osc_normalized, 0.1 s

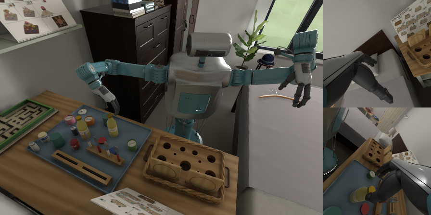R 362 -483 203, 0 0 -100, 53 85 0, 64, tips 15 7 125, 21 86 126, 4 86 125. L 431 320 394, 0 0 -100, -100 0 0, 96, tips 15 12 123, 21 -106 124, 4 -106 125. Base. Camera 986 -222 778, -75 1 -66, -3 100 4

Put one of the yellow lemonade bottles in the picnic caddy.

[0.017, -0.018, 0.001, 0.000, 0.000, 0.000, -0.34, 0.000, 0.000, 0.000, 0.000, 0.000, 0.000, 0.000, 0.000, 0.000, 0.000, 0.000, 0.000, 0.000, 0.000, 0.000, -1.00, 0.000, 0.000, 0.000, 0.000, 0.000, 0.000, 0.000, 0.000, 0.000, 0.000, 0.000, 0.000]
